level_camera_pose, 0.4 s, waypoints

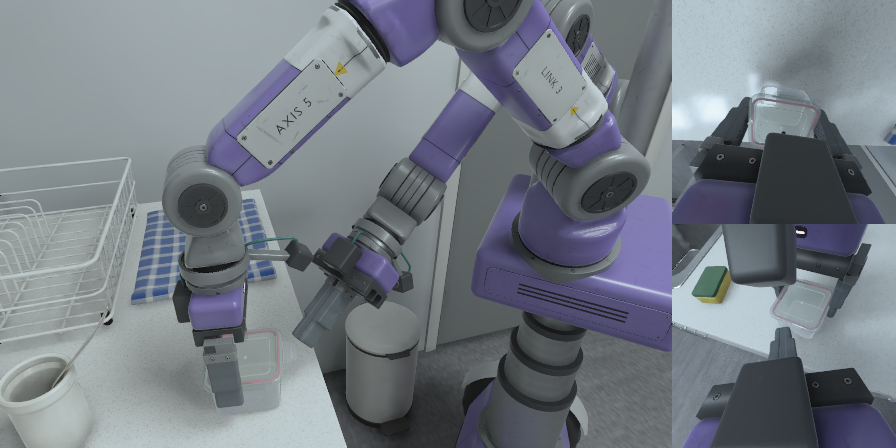R -38 368 394, -60 58 -56, -68 1 73, 0. L -126 391 371, 0 100 0, -13 0 99, 88. Camera 438, 0 48 87, 100 1 0
R491592348440558444432501573000 L469598343500600500487500599088

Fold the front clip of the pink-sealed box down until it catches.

R490597348440558444431500573000 L469598343500600500487500599083
